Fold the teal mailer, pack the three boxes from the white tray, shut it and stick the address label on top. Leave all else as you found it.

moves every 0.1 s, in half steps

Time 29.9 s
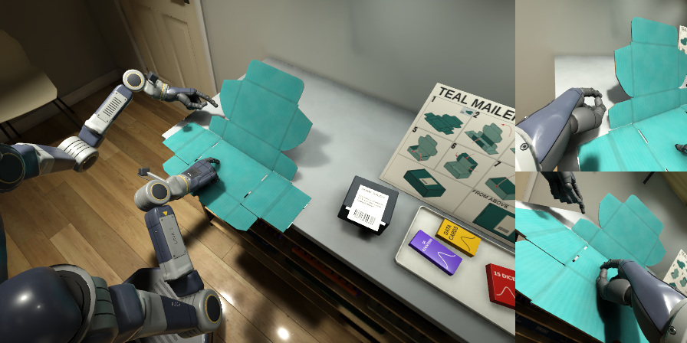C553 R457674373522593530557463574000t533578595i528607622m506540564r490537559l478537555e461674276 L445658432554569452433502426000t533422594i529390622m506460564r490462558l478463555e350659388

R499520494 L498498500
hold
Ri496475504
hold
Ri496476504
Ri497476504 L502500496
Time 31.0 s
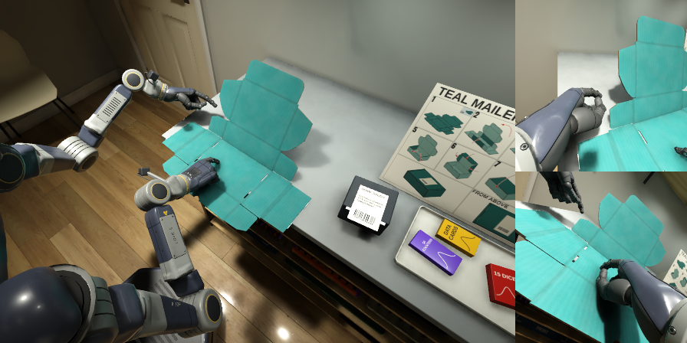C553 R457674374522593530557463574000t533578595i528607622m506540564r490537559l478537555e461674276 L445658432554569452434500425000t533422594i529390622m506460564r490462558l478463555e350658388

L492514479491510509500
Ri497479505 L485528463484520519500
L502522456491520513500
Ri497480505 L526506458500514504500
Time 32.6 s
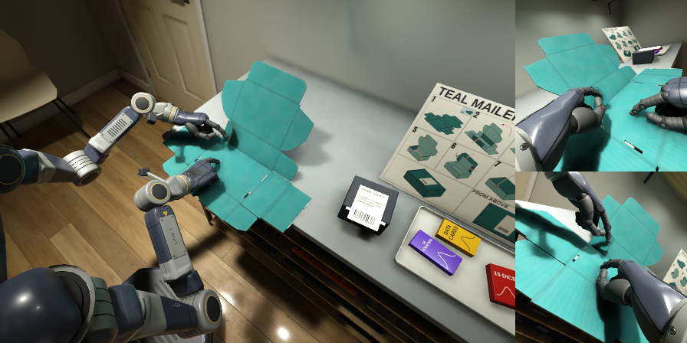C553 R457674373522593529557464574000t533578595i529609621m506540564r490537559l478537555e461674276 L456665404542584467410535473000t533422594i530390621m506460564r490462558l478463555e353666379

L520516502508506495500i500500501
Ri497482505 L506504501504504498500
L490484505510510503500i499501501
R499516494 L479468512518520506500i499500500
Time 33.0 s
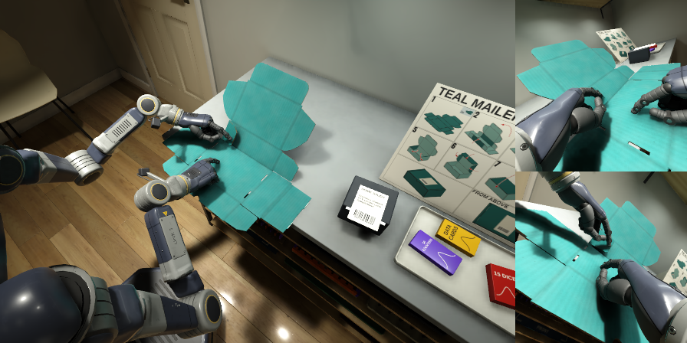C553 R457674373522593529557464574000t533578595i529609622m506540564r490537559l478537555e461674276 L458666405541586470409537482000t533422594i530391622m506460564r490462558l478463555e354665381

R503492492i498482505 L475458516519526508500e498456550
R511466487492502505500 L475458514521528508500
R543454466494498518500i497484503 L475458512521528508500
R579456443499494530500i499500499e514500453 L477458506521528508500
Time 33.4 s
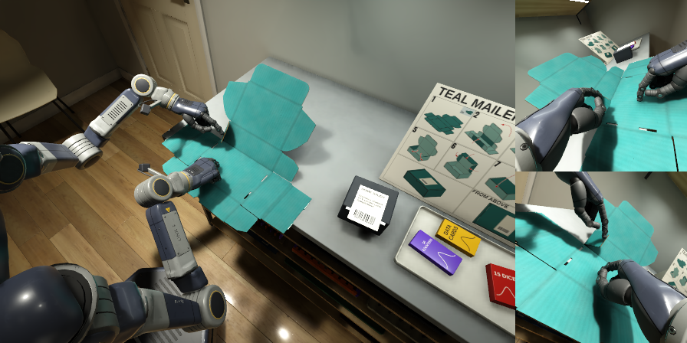C553 R459670371519595527558468575000t533578595i527594626m506540564r490537559l478537555e464673277 L453659409532592476406534503000t533422594i529391622m506460564r490462558l478463555e354656390

R602464431503494536500i502514496e512502437 L484462497521528508500
R609470429505494539500i503517496e515498443 L493468487521526508500
R612476434504494541500 L500476480521526508500
R616482440504492541500i501506498 L508482473521528508500
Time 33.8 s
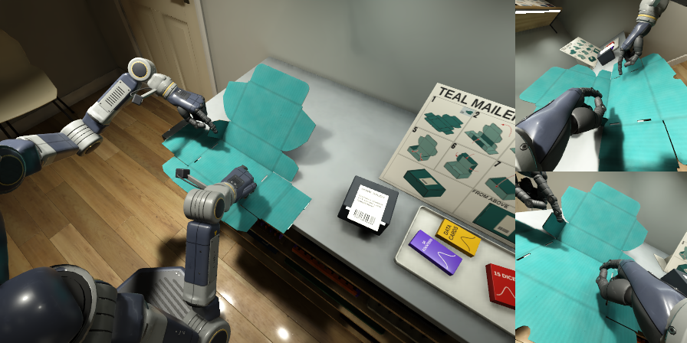C553 R484662355487595529562484577000t533578595i529607622m506540564r490537559l478537555e467673264 L450651407522597487408525531000t533422594i529391622m506460564r490462558l478463555e356647397

R619488446505492539500 L530494456515522507500
R621492452505492539500 L554506438509516509500
R622496465504492541500 L566522436507514511500e558480503
R620500480506494541500 L569534446505514510500e560480499
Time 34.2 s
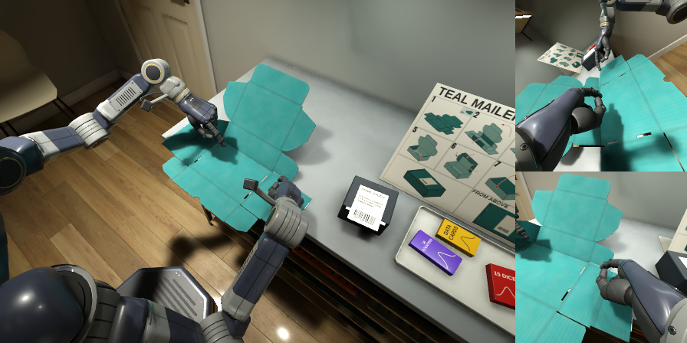C553 R509660345458586530559500581000t533578595i529610621m506540564r490537559l478537555e478665261 L460652396513599494412515546000t533422594i529391622m506460564r490462558l478463555e366642399

R597506521507494539500 L562546459505512508500
R569512560505494535500 L553550469505510508500
R542512566502496526500 L542552478503510506500
R517508536501500512500 L534552483504508504500
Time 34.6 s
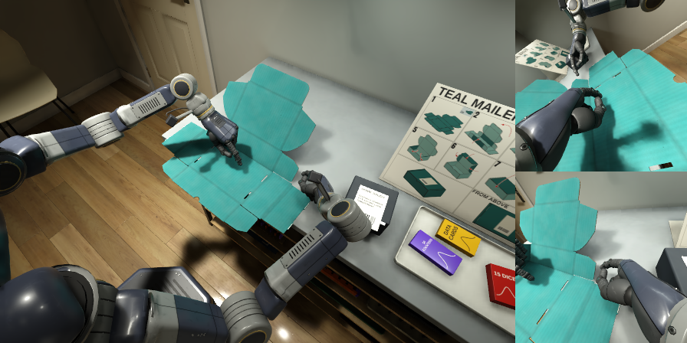C553 R526661354436570531553512584000t533578595i529610621m506540564r490537559l478537555e490653270 L472663389506600496416507554000t533422594i529391622m506460564r490462558l478463555e378641396

R501504510500502502500 L519548488502504502500
L507540493
R494500499 L500530498
L498524500
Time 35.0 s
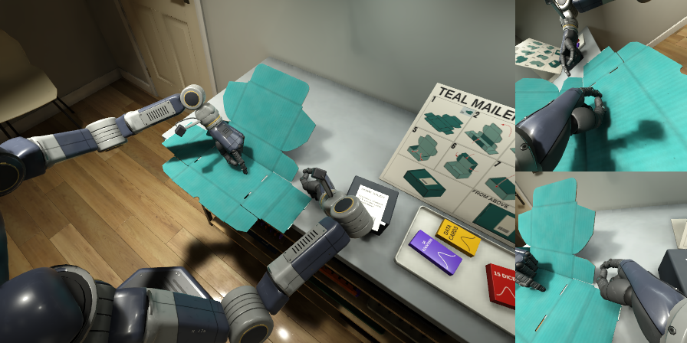C553 R526661355435570531554512584000t533578595i529610621m506540564r490537559l478537555e490652271 L475670388506600496417508555000t533422594i529389621m506460564r490462558l478463555e380643394

hold
R502502500
L498516498505500507500
L498516496i498503502
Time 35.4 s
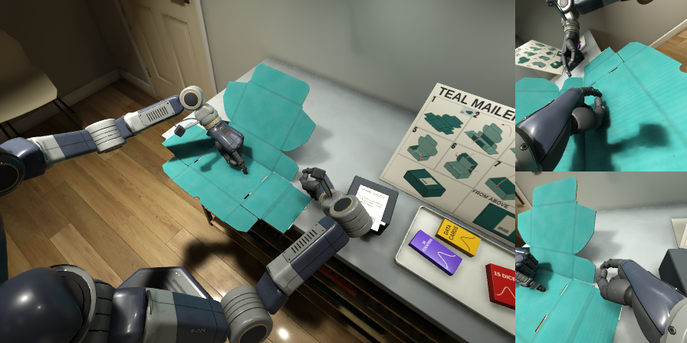C553 R526662355435570531554513583000t533578595i529610621m506540564r490537559l478537555e490652271 L475671388508600495417509555000t533422594i530388620m506460564r490462558l478463555e379644394

Li498504502
R493504509500498500500
R477512532500494500500
R465510535502490496500e495504512 Li498505502
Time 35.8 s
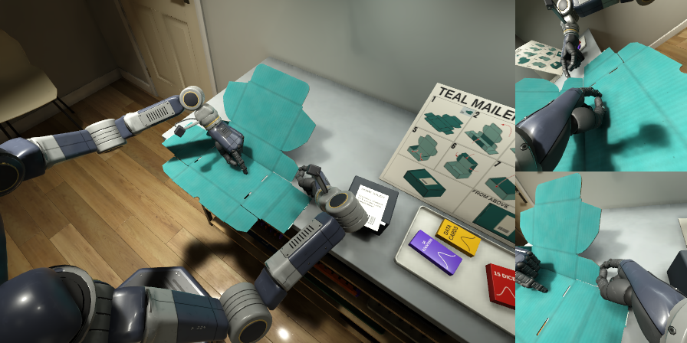C553 R522663360435570529551512585000t533578595i529610621m506540564r490537559l478537555e490653273 L475670388508600495417510555000t533422594i529389621m506460564r490462558l478463555e379644394

R463494511509486487500
R465478487516482479500
R462472481518480477500
R457474488518480476500 Li498505502
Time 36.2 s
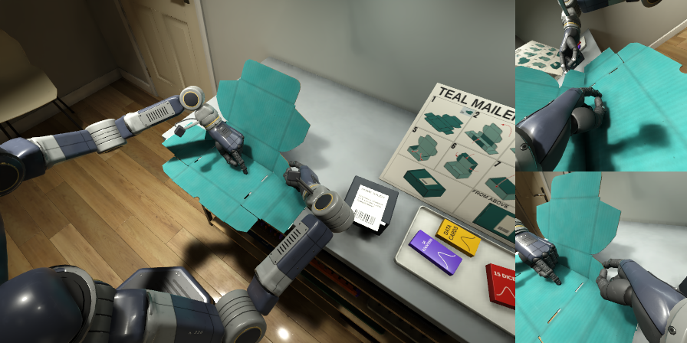C553 R515659358442576529540495591000t533578595i528611621m506540564r490537559l478537555e487657270 L475670388508600494417510555000t533422594i529389621m506460564r490462558l478463555e379644394

R452484500518480476500 Li498505502
R449496512518478476500i501499501
R450508524518478476500 Li498506502
R455520534518478476500
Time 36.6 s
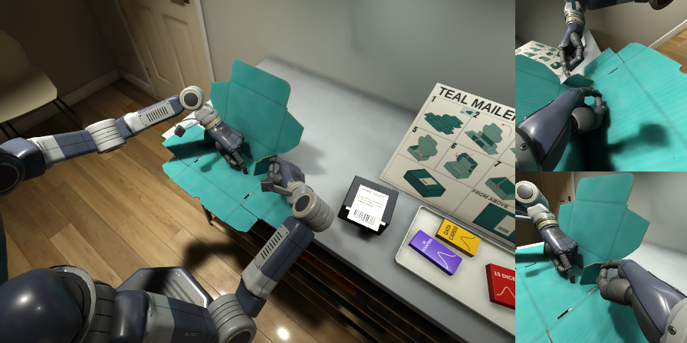C553 R506659360452582532526478594000t533578595i527610622m506540564r490537559l478537555e482662269 L475670388508600494417510555000t533422594i529389621m506460564r490462558l478463555e380644394

R464532541516478477500
R478536542516482479500i502501499
R489532537514486483500 Li498506502
R496524526509490489500i501501499
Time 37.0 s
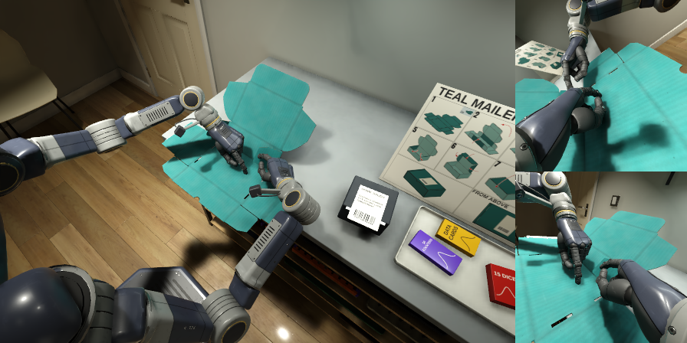C553 R500666370461585536506464593000t533578595i530610621m506540564r490537559l478537555e478665272 L475670388508600494417510555000t533422594i529389621m506460564r490462558l478463555e380644394

R501512512505496494500
R507492493502500496500i499500500 Li498507503
R519468468505498494500
R529450448507496491500e516488475
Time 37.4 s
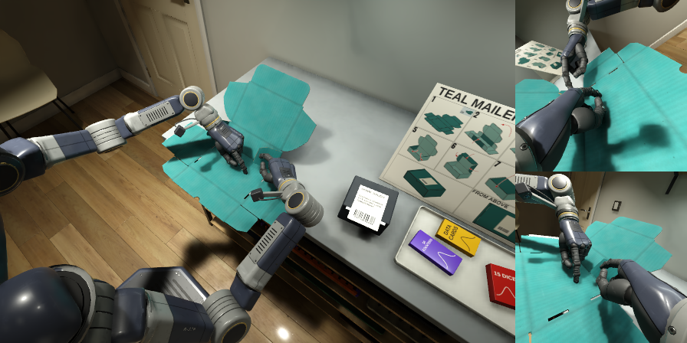C553 R503662366464585538503460592000t533578595i529610621m506540564r490537559l478537555e479664272 L475670388508600494417510555000t533422594i529389621m506460564r490462558l478463555e380644394

R531446443507498489500 Li498508503
R509460439509496489500
R470490429509494487500
R437518420509494485500
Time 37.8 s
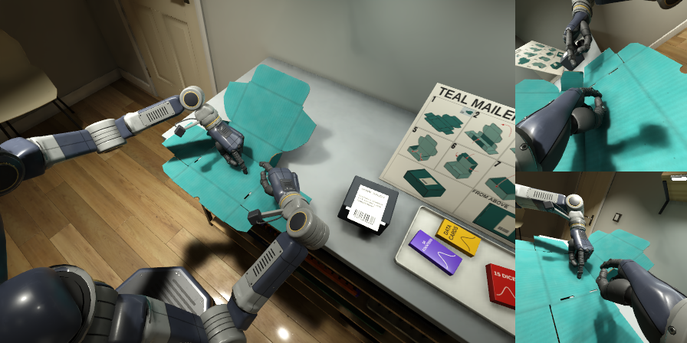C553 R503656354470586542497455589000t533578595i529610621m506540564r490537559l478537555e476666265 L475670388508600494417510555000t533422594i529390621m506460564r490462558l478463555e379644394

R423530421512494483500
R418534423511494485500
R418534423509494485500 L498518500
R418536423509494485500
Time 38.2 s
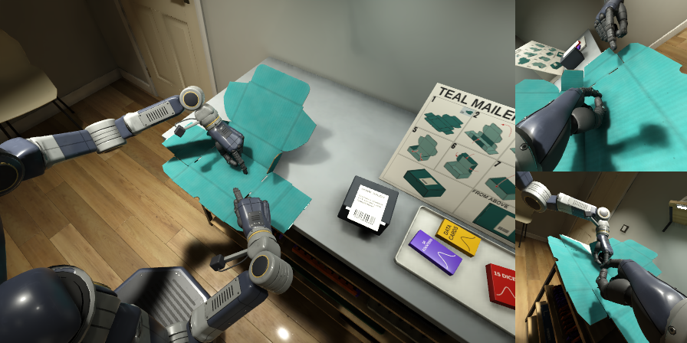C553 R484664335481585550486448584000t533578595i529610621m506540564r490537559l478537555e451679258 L475670388508600494417510555000t533422594i529390621m506460564r490462558l478463555e380644393

R418536425509494487500 Li498508503
R429546438511492493500
R449566463512490505500
R469584489515488517500
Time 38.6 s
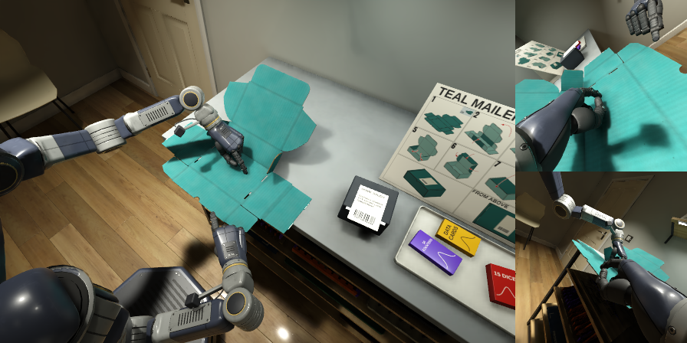C553 R472673324482581556481441579000t533578595i529610621m506540564r490537559l478537555e423681263 L475670388508600494417510555000t533422594i528389621m506460564r490462558l478463555e380644393

R481594506516488525500
R489578509512490523500
R495540506505494512500 Li499509502
hold
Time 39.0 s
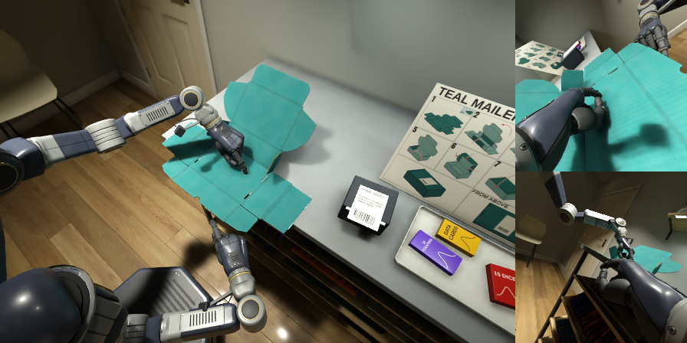C553 R468688326466572561485432572000t533578595i529610621m506540564r490537559l478537555e420680264 L475670388508600494417510555000t533422594i529390621m506460564r490462558l478463555e380644393

hold
Li498510503
R507504511504504500500 Li498509503
R521510536510512501500
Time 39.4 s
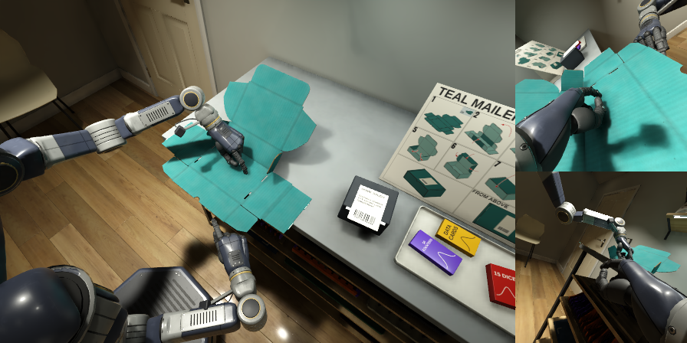C553 R470689328468570563487430571000t533578595i529610621m506540564r490537559l478537555e420680264 L475670388508600494417510555000t533422594i529390621m506460564r490462558l478463555e380644393

R520500542510518499500
R506470523505524492500 Li498509504
R493444505501526486500e442488525
R494432501498526482500 Li498510504
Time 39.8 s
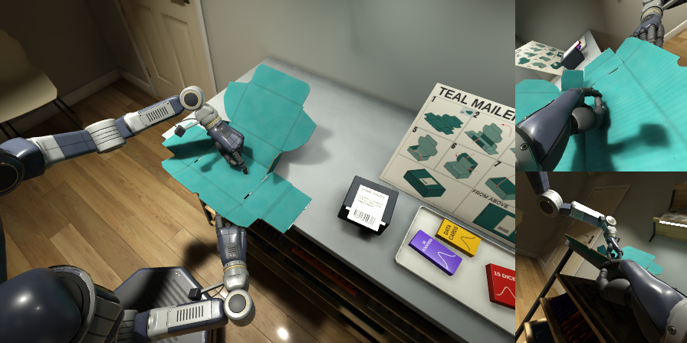C553 R471681333484570570494429570000t533578595i529608622m506540564r490537559l478537555e413679266 L475670388508600494417510555000t533422594i529389621m506460564r490462558l478463555e380644393

R503430508493524483500i500502499
R513434517487518489500
R522442526480514494500i499505498
R531452535476512498500
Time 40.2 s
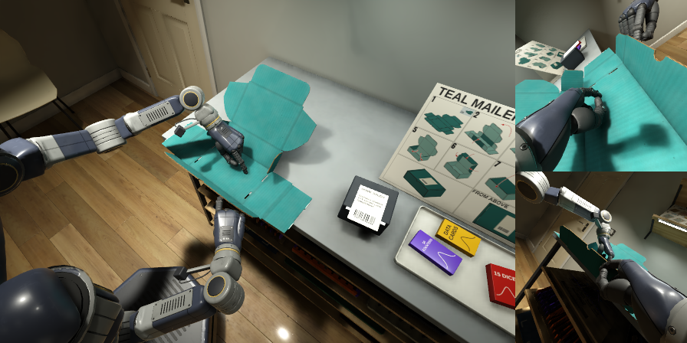C553 R475668337499579561498439579000t533578595i529603623m506540564r490537559l478537555e414679265 L475670388508600494417510555000t533422594i528390621m506460564r490462558l478463555e380644393

R535466539474510500500
R536480543474510502500 Li499511503
R535494541478510502500i498509497 Li500511503
R529504533482510500500i498510497
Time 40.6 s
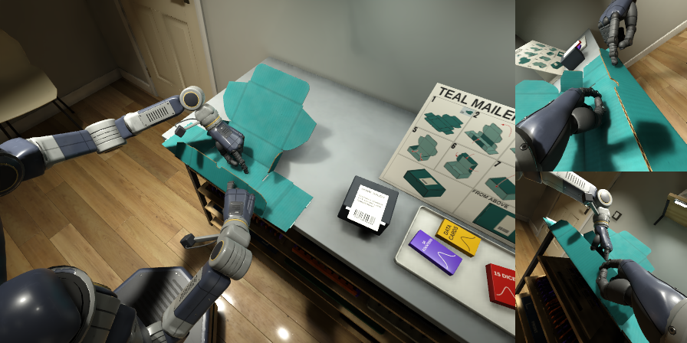C553 R481665344501588547502453588000t533578595i530606622m506540564r490537559l478537555e439681259 L476670388508600495417510555000t533422594i527390621m506460564r490462558l478463555e380644393

R520510520488508501500i498510497 Li501511503
R509508509494504499500i497508497
R495500492498500500500
R477486466498496500500i498504498
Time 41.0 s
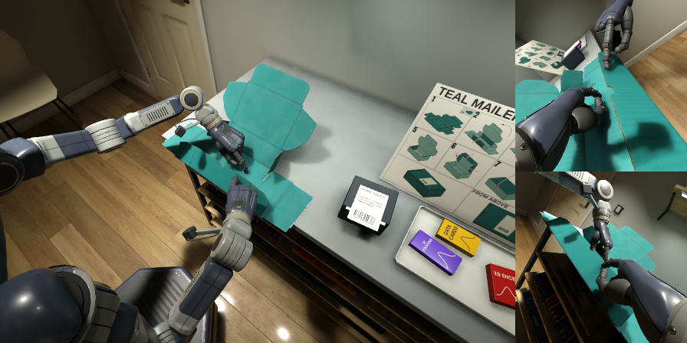C553 R483665345502590543504457590000t533578595i528617618m506540564r490537559l478537555e444680259 L476670388508600494417510555000t533422594i528390621m506460564r490462558l478463555e380644394

R464484449496492502500i499501499
R463498443496492502500i500501500
R477510440498492502500i500499500 Li501511504
R501518438498490500500i501498501
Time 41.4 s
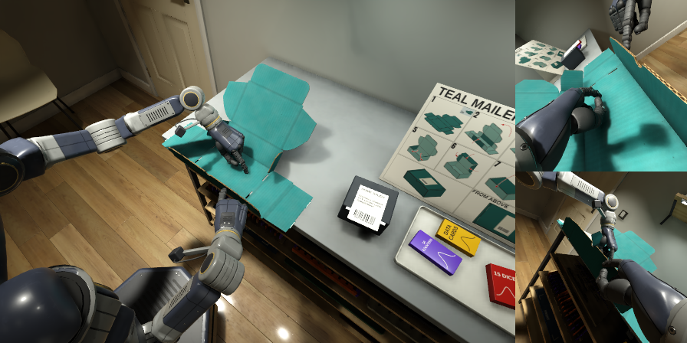C553 R477664333500591542499458591000t533578595i528617618m506540564r490537559l478537555e434681259 L475670388508600495417510555000t533422594i528389621m506460564r490462558l478463555e380644394

R515518447498490500500i500493503 Li501512504
R511510471i501493503
hold
hold
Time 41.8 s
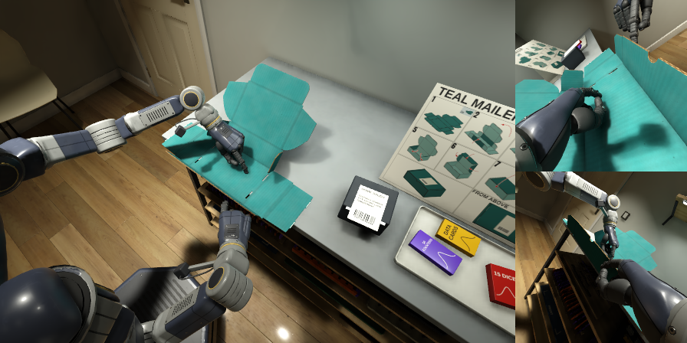C553 R479666328498591541496459591000t533578595i529611621m506540564r490537559l478537555e433681260 L476670388508600495417510555000t533422594i529390621m506460564r490462558l478463555e380644394

hold
R536500473496500500500
R572498452494498499500e577492471
R585490465494490499500e606480461
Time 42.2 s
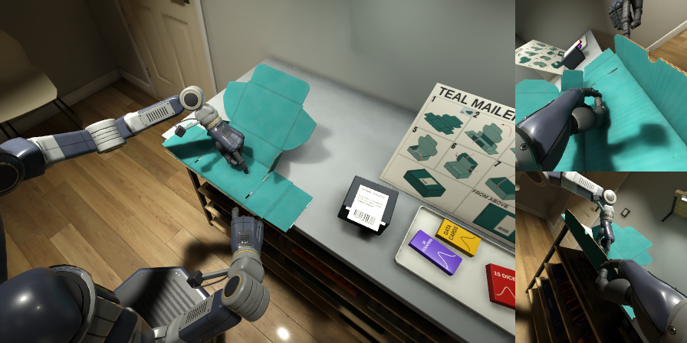C553 R489666322498592538494462592000t533578595i529610621m506540564r490537559l478537555e441681257 L476670388508600495417510554000t533422594i529390621m506460564r490462558l478463555e380644394

R579484493492482499500 Li501513503
R561474532492476497500
R543470558494472495500
R520474574494470495500
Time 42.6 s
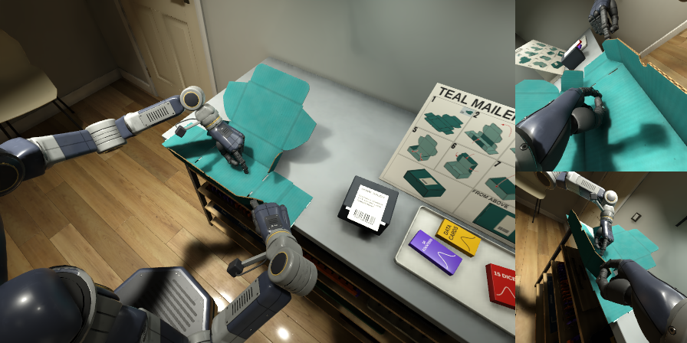C553 R501660329493594532475467591000t533578595i529608622m506540564r490537559l478537555e467672253 L476670388508600495417510554000t533422594i529391621m506460564r490462558l478463555e380644393

R501482578494472495500
R484494573495472493500i500503499 Li501513504
R472506564495470493500i500504499
R461514551494470495500
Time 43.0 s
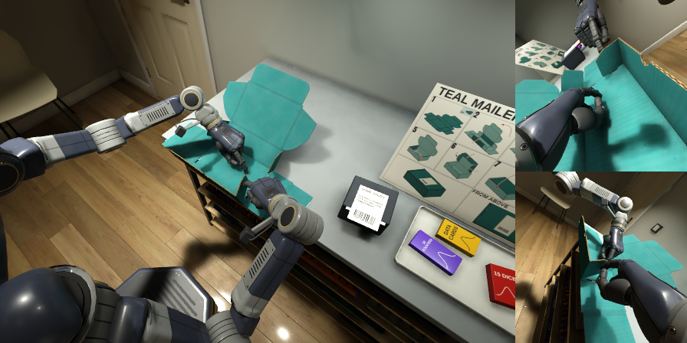C553 R497660344490596525454473584000t533578595i528610622m506540564r490537559l478537555e480663261 L476670388508600494417510554000t533422594i529390621m506460564r490462558l478463555e380644394

R456518538496474496500i500503499 Li501512504
R462518523496478498500
R469516509496484498500i501502499 Li500512504
R484510503498492498500i501501499
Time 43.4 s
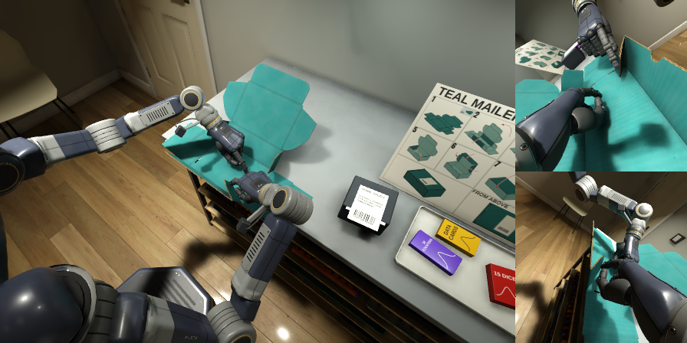C553 R489664349488597521441477577000t533578595i528612621m506540564r490537559l478537555e481662266 L476670388508600494417510554000t533422594i529390621m506460564r490462558l478463555e380644394

R500502498502500500500
R529490487510514505500i501499500e496506480
R555482469519528510500
R557486445523534512500i500498501
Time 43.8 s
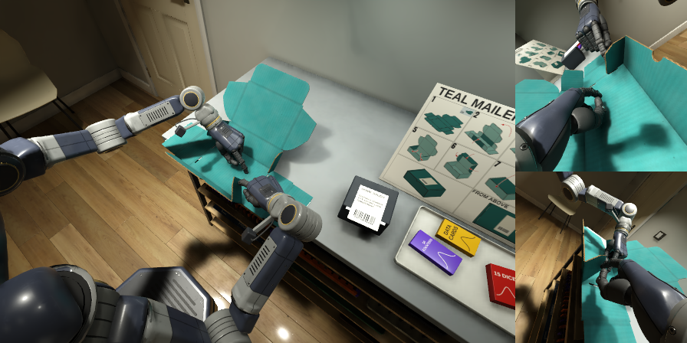C553 R497661344487594532454466582000t533578595i529611620m506540564r490537559l478537555e480664262 L476670388508600494417510554000t533422594i529390621m506460564r490462558l478463555e380644394

R543498423523534512500
R520520411523534512500
R500542412523534512500
R484566428521534510500
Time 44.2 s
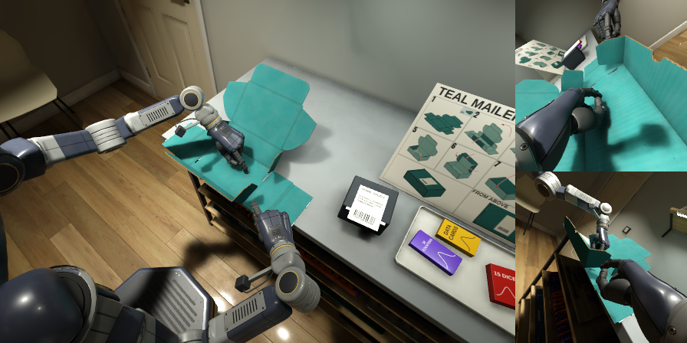C553 R501667327490585551480448583000t533578595i529610621m506540564r490537559l478537555e459676254 L476670388508600494417510554000t533422594i529390622m506460564r490462558l478463555e380644394

R474584452523532510500
R476594480532530507500
R486592503534528503500 Li501512503
R503564530524518502500
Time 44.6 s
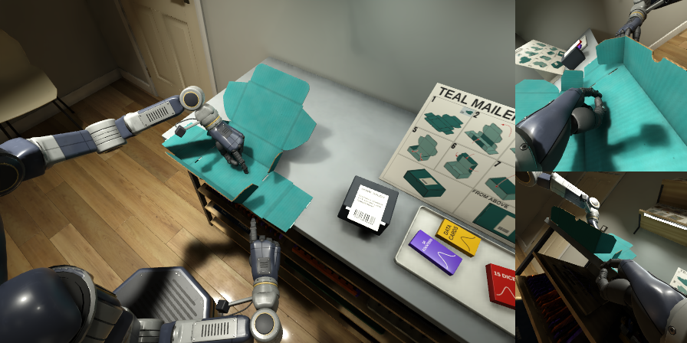C553 R497686325500571571500429571000t533578595i529610621m506540564r490537559l478537555e428681262 L476670388508600494417510554000t533422594i529390621m506460564r490462558l478463555e380644394

R520528546512506501500
R525486536500496500500 Li501513503
R523452516492488499500
R509434509490484497500
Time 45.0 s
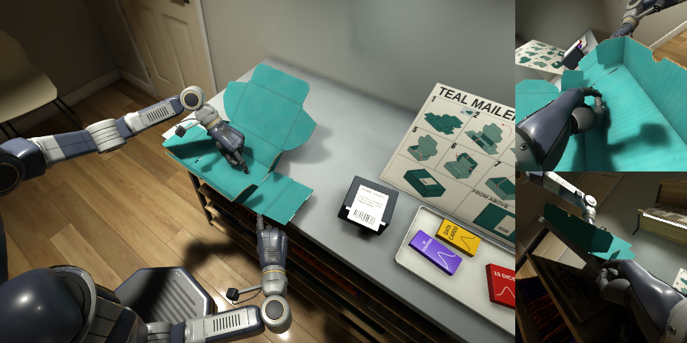C553 R502681331497571570496430571000t533578595i529608622m506540564r490537559l478537555e435681259 L476670388508600494417510554000t533422594i529390621m506460564r490462558l478463555e380644394

R497432512490484497500 Li500514504
R486438523490486499500e554490483 Li500513504
R477448532490486501500
R475466534492486499500i500503499 Li500514504
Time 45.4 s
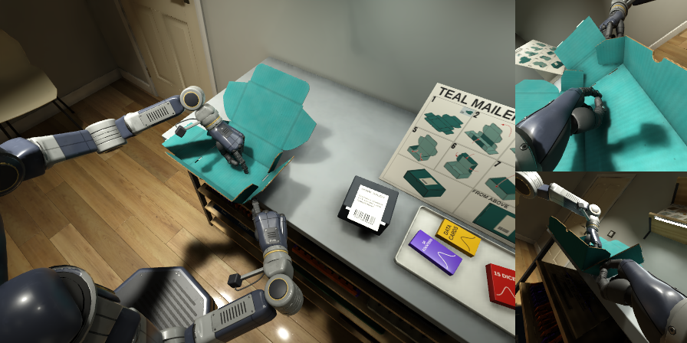C553 R498669336490577563487436576000t533578595i528606623m506540564r490537559l478537555e447679256 L476670388508600495417510554000t533422594i529391621m506460564r490462558l478463555e380644394

R477480534494488499500i500505498
R479490532496492500500i501506498
R479494528496492500500i501507497
R484498517i502507497
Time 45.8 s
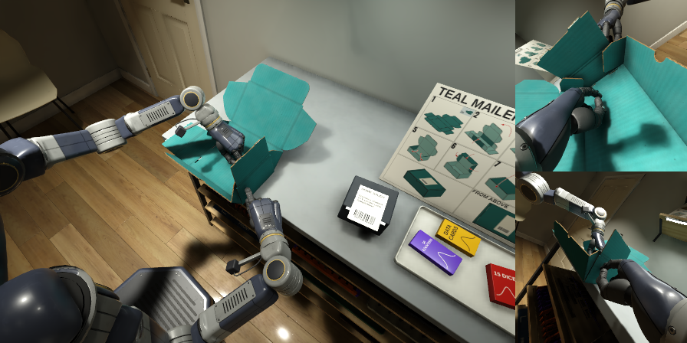C553 R495667341486579560483438577000t533578595i527606623m506540564r490537559l478537555e452678256 L476670388508600494417510554000t533422594i529391621m506460564r490462558l478463555e380644393

R494502503500500500500i503508497
R508508483504508500500i503507497
R519514464508514501500i503507498 Li501513504
R524524458510516501500i503504498
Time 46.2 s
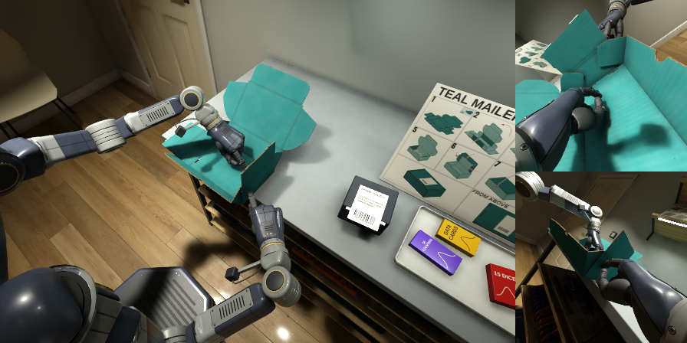C553 R497669337490576564488435575000t533578595i529614620m506540564r490537559l478537555e448679256 L476670388508600494417510554000t533422594i529390621m506460564r490462558l478463555e380644393

R522530460510516501500 Li501513504
R522524456506508501500i501500500
R520510450502496498500i500498501
R519492439494482497500i499496502
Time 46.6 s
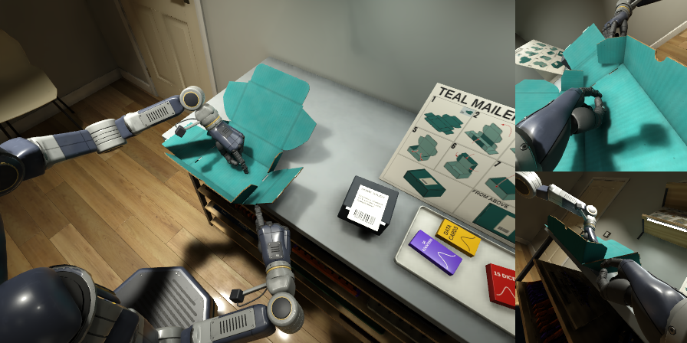C553 R502673329492573568491432573000t533578595i530614619m506540564r490537559l478537555e443680257 L476670388508600494417510554000t533422594i529390621m506460564r490462558l478463555e380644394

R516476431490472499500i498496502
R516468427488468499500e582472461
R514470433488468499500
R508482459492480499500i500499500 Li500513504
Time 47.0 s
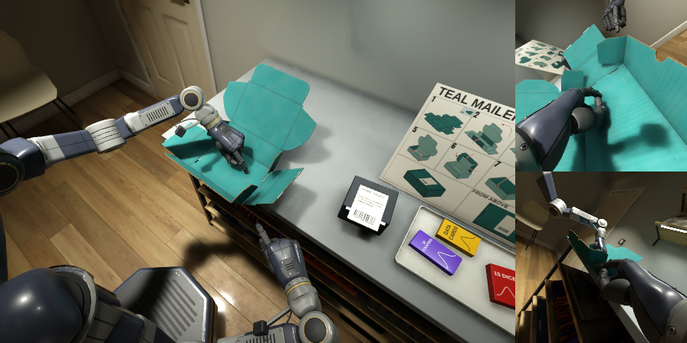C553 R505667312479579558472438574000t533578595i529610621m506540564r490537559l478537555e459675250 L476670388508600495417510554000t533422594i529391621m506460564r490462558l478463555e380644394

hold
R500498500500498500500
hold
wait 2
Li500512504
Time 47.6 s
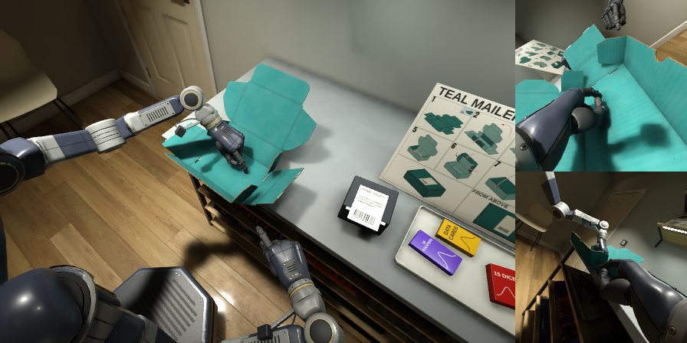C553 R505666311478579557471439573000t533578595i529610621m506540564r490537559l478537555e461674249 L476670388508600494417510554000t533422594i529390622m506460564r490462558l478463555e380644394

R498500502
R498502504
Li501511503
hold
hold
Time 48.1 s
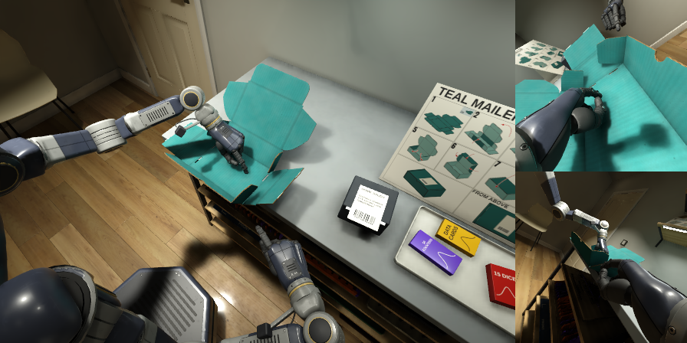C553 R505667312478579557471439573000t533578595i529610621m506540564r490537559l478537555e461674249 L476670388508600494417510554000t533422594i529390622m506460564r490462558l478463555e380644394

Rt500498502m500500501
Rt499484516i498499501m500498511r500498504l500500501
Rt494457529i495498502m499510540r499499529l501496513
Rt489432528i493495503m499541557r498526557l499506540
Rt486428513i494497502m498565546r497562557l496540552
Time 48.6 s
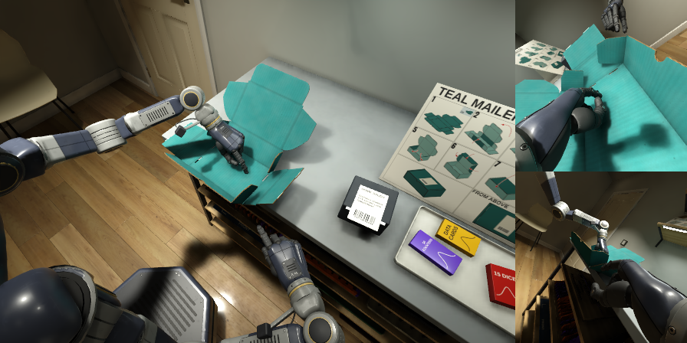C553 R505667312478579557471439573023t528540623i524608623m505548604r489536590l479532571e461674249 L476670388508600494417510554000t533422594i529390622m506460564r490462558l478463555e380644394

Rt487449500i497498501m499556521r498563533l493570532
Rt492473495m500529503r499541507l496556509
Rt496490497m500511499r500518498l497530493
Rm500504500r500510498l499510495
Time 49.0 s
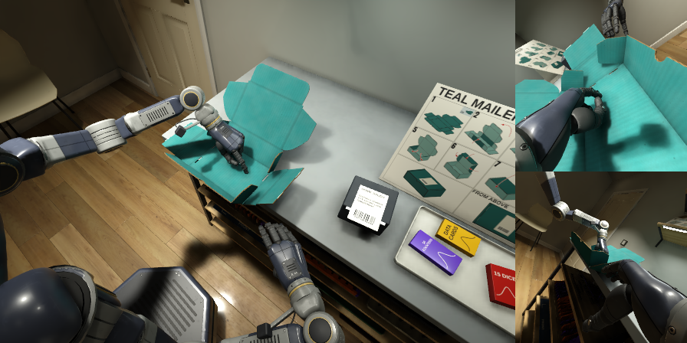C553 R505667312478579557471439573096t516489623i521606624m504604625r487600623l473599605e461674249 L476670388508600494417510554000t533422594i529390622m506460564r490462558l478463555e380644394

hold
R494492503498504500500t500510502i500492501m500495500r500497499l500495502
R464462521492518499500t500518502i500484501m500488500r500488500l500490505
R432428540486532501500t500517501i500485501m500488500r500488500l500489505
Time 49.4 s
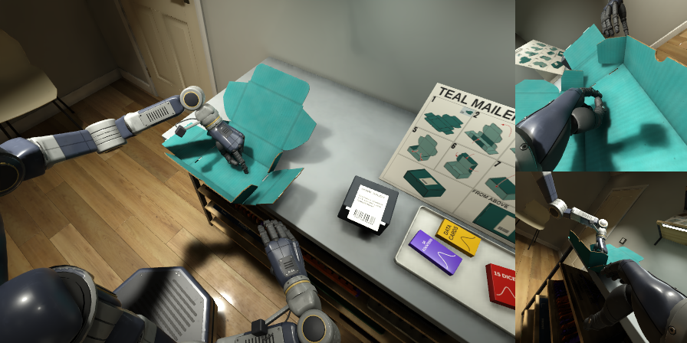C553 R502663314481580556475441577087t515497624i521597625m504601625r487600621l473595607e458675250 L476670388508600494417510554000t533422594i529391622m506460564r490462558l478463555e380644394

R417412551482538500500t500512500i500488500m500488500r500488500l500491502 Li500511503
R415412555482540500500i500495500m500488500r500488500l500495501
R414424563482540500500t500505500i500496500m500489500r500495500l500496500
R415440573480542500500i500496500m500495500r500495500e553482513
